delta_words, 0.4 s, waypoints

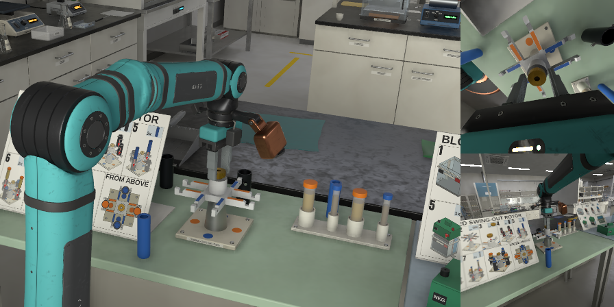R 7 613 1394, 0 100 0, 55 0 84, 43. Camera 1570, 2 38 93, 100 -6 0

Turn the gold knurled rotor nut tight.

R left 1 away 1 ccw 58
